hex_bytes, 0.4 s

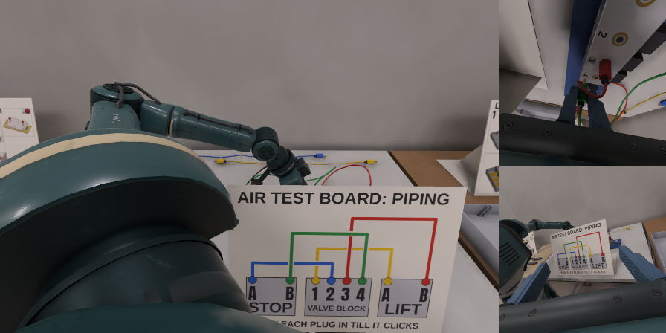R 435 208 -148, -39 10 91, 91 16 37, 110. L 160 449 419, 60 80 1, -2 -1 100, 17. Base. Head 55 40. Camera 543, 0 64 77, 100 0 0

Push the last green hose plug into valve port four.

80080080080080080000080D8E2841800800800FF9800800800800800
